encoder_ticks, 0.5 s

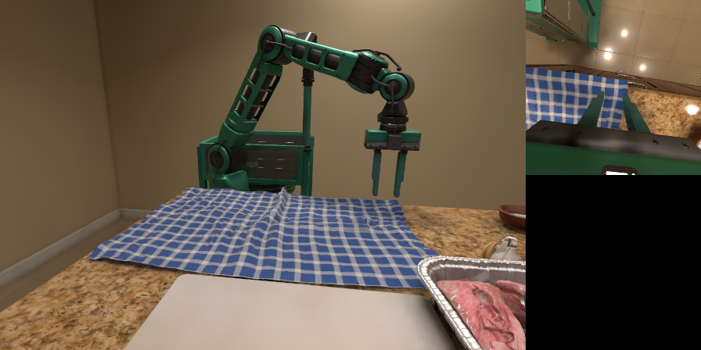R joints -66 26 -8 89 -6 65 64, 558 485 949, 0 -1 -100, -1 100 -1, 44. Camera 1426 323 1207, -95 -20 -25, -20 98 0
1296,2346,1962,3056,1978,2790,2777,44

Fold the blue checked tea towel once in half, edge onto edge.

1297,2356,1964,3085,1987,2750,2781,44
